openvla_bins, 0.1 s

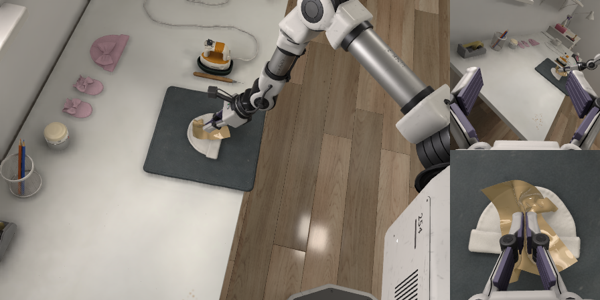R -44 -68 1425, -66 35 66, 9 -84 53, 2. L -231 418 747, -33 -78 54, 87 -47 -14, 96. Camera 1229, 7 -52 -85

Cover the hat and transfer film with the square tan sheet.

128 129 129 128 128 128 0 128 128 128 128 128 128 255
